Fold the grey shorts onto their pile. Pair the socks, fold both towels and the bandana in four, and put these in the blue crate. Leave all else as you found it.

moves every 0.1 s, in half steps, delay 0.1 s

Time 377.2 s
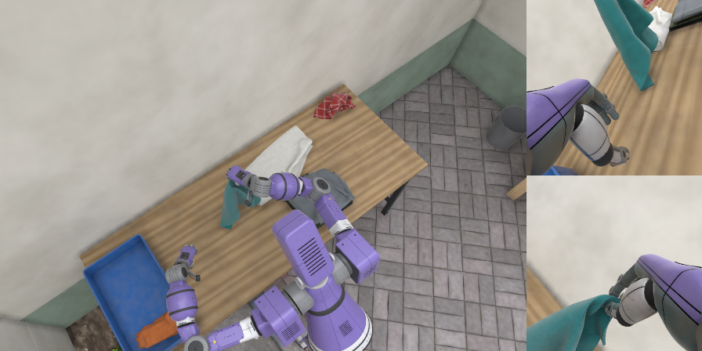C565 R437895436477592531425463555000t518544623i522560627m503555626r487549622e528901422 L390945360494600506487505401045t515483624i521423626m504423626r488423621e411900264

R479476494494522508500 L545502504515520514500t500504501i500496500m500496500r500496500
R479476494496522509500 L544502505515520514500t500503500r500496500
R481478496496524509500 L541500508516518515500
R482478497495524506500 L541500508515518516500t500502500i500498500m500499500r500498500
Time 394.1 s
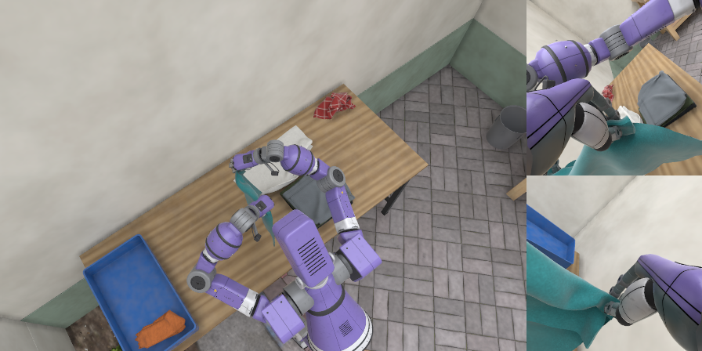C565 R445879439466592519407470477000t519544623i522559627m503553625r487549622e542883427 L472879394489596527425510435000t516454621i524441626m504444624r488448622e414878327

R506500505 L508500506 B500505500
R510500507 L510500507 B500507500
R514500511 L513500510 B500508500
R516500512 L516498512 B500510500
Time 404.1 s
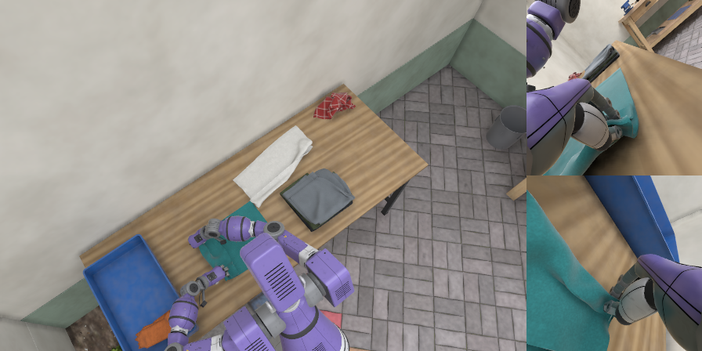C565 R384987393482592535417505444000t521545622i522560627m505553625r487549622e482925381 L418987349516595525422528444000t517453621i524440626m504443624r488448622e387924257

hold
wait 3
Li496526488
R498500499t498523488i498478490m500492495r500502500 Lt502480490i496521492m500508497r500499500
Rt496505498i499489496m499500499r500506500 Lt500497499i497510496m500503499r500495500
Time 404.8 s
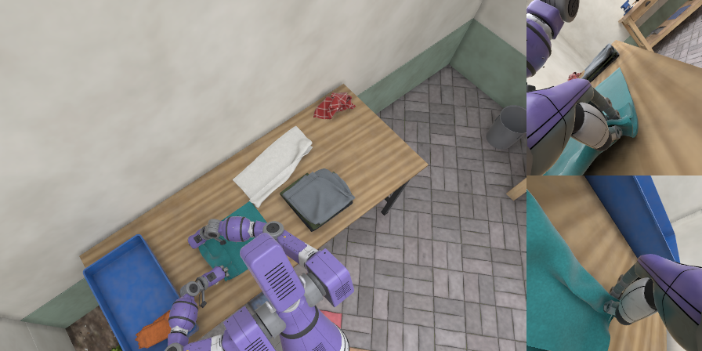C565 R384987393482592535417505444000t521545622i522560627m505553625r487549622e482925381 L418988349516595525422528444000t517453621i523440626m504443624r488448622e387924257

R498500499t494492502i500497498m499504500r500508500 Lt499510503i499503499m500499501r500493500
Rt494489502i500497498m500505500r500508500 Lt499511503i500502499m500498501
Rt493490502m500504500 Lt499511503i500503499
Rt496492501m500504500r500503500 Lt499509501i500501499m500497500r500498500
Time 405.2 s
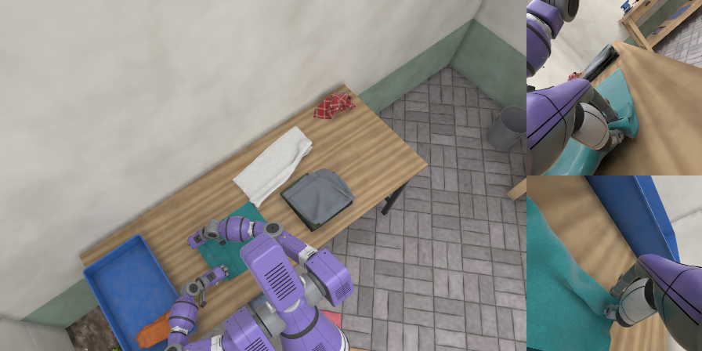C565 R384987393482592535417505444004t517539624i521559626m504557625r487556622e481925380 L418988349516595525422528444004t516461624i521441626m504443625r488442622e387924257

R500500500501500498500t497493500i500503499m500504500r500504500 L500500500498500499500t500505500i500498499m500496500r500497500
Rt500497500i500503500m500502500 Lt500501500i500498500m500498500r500498500
R498500499t501497499i500506500m500504500r500505500 L500498500t500502500i500494500m500496500r500495500
R498498499t502499500i500504501 Lt500501500i500496501r500497500
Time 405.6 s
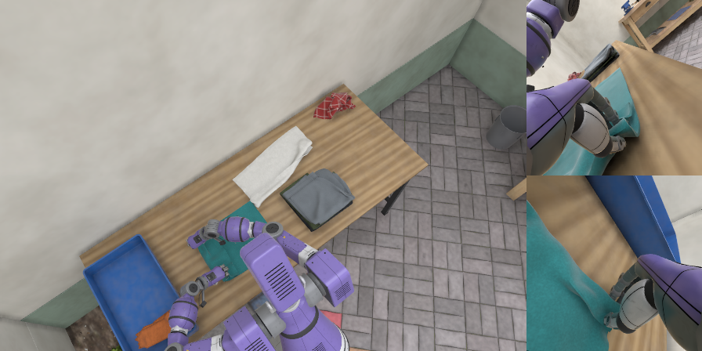C565 R384987393483592535417506444015t513530625i521560625m504561625r487561621e481924380 L418988349517595524422528444014t515469625i521440625m504439625r488439622e387924257

Rt501497500i500506500m500505500r500506500 L498498499t500505500i500494500m500494500r500494500
Ri500503500m500503500r500503500 Lt500501500i500498500m500498500r500498500
R502498501500502500500t500495500i500506500m500505500r500506500 L498498499t500506500i500494500m500494500r500494500e497492500
R502492501t500498500i500502500m500502500r500502500 L498494499t500502500i500498500m500499500r500499500
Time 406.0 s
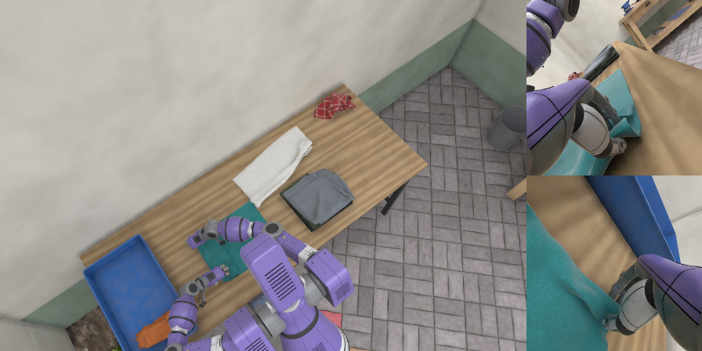C565 R384987393483592535417506444023t515528624i521566625m504566625r487567622e481924380 L418987349517596524422528444022t515472625i521435625m504434625r488434622e387924257

R503472500t500494500i500506500m500506500r500506500e508482519 L496476499t500507500i500493500m500494500r500494500
R504452501t500498500i500502500m500502500r500502500e513474530 L493460500t500501500i500499500m500499500r500499500
R506444502499502502500t500493500i500507500m500507500r500506500 L492454501t500506500i500494500m500494500r500494500
R510454500497504500500 L492462504t500505500i500495500m500495500r500495500
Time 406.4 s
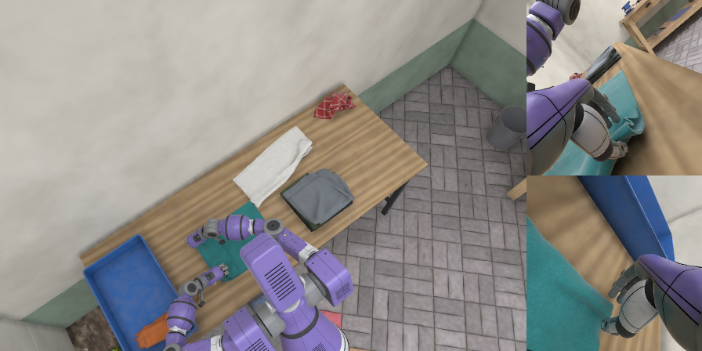C565 R384981393483592535417506445033t514523624i521571625m504571625r487572622e483921384 L417982349517596524422528444032t515476625i521429625m504430625r488429622e385921256

R513460502496512502500i500504500m500504500 L492470507499500502500r500495500
R516472505492520504500 L494480508495500504500
R521478508491524506500 L497484508495500504500
R527478510491526506500t501498500i500502500m500502500r500503500 L497486510496500502500
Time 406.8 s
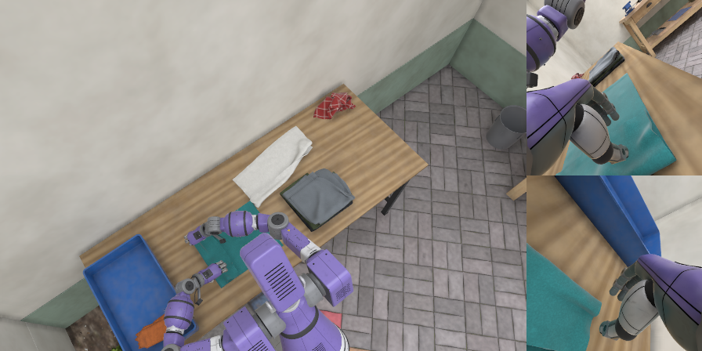C565 R387972393484593534412503452042t514518624i521575625m504576625r487576622e488918389 L415976350515596523422526443041t514481625i521425625m504425625r488424622e384918257

R533478512491526506500t501497500i500503500 L496486512496500502500
R539480514491526506500m500502500 L496486512496500505500
R544482518492524504500 L496488512496500505500
R548484519492524504500e550498527 L496488515495500504500
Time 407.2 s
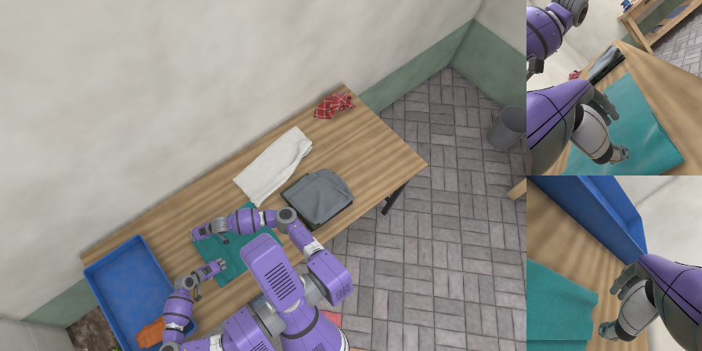C565 R394968396486594531405496470046t515516624i521578625m504577625r487578622e497918396 L415973352513597520421522443041t514481625i521425625m504425625r488424622e384917259

R553486519492524504500e555498526 L496490515
R558484523491526506500t500498500i500502500m500503500r500503500 L495490516496500502500t501502500i500499500m500498500r500499500
R564486525489524504500t500497500 L497490518495500504500t501503500i500498500m500497500r500497500
R568486529492524504500 L497490518496500505500
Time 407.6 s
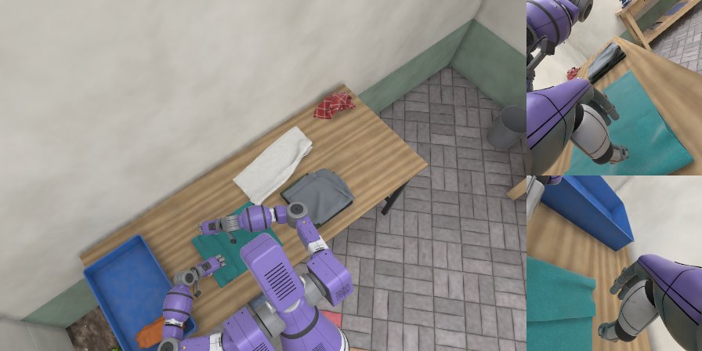C565 R406964400488595527401491489048t515515624i521579625m504578625r487579622e509919401 L414970355511598517421519442042t515481625i521424625m504425625r488424622e383917263

R574490531492524504500 L498494519496500505500
R577490530491524506500 L497494520
R583492532491526506500 L498494523496500502500
R586492535492524504500t500498500i500503500m500502500r500502500e584492508 L499494524495500504500
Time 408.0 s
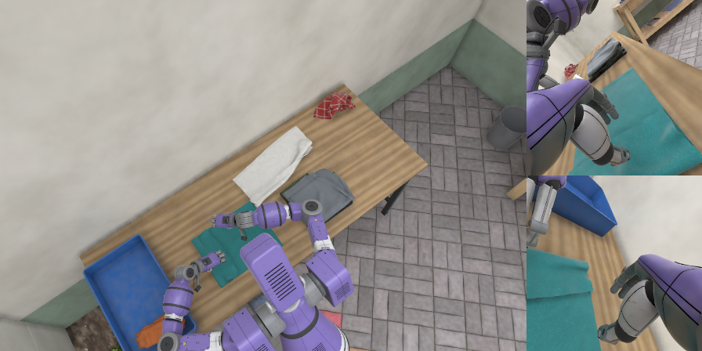C565 R422962406488597523401486508052t515513624i521580625m504581625r487581622e526921404 L413969359508599514420515442046t515484625i521423625m504422625r488421622e382918268

R594494538490524503500t500497500m500503500r500503500 L498496526495500504500
R594496538490524503500 L499498524496500505500e497494530
R588496536492522504500t500499500 L499498524498500503500
R573496529495518504500 L502498521498498503500
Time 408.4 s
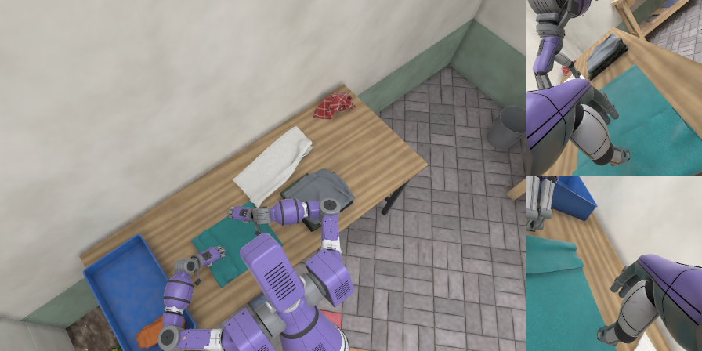C565 R442960414489598519405484527057t515511624i521583625m504583625r487584622e545919405 L413968365506599511420511441046t515484625i521423625m504422625r488421622e382917275

R558500523496514502500 L501500516
R542502517497510500500 L499500512499500502500
R523500510497506500500 L500500507
hold
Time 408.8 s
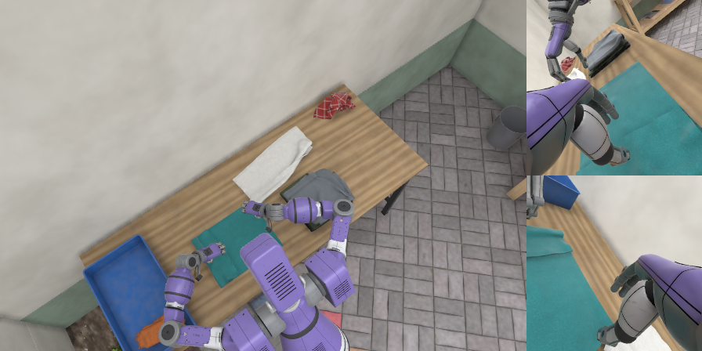C565 R455960419488598517409483538058t515510624i521583625m504584625r487584622e558917402 L413968368504599509420509441046t515484625i521423625m504422625r488421622e382917279

R500500500
hold
hold
R503502500498504499500 L499502504
R504506501497510498500 L499504512497500500500
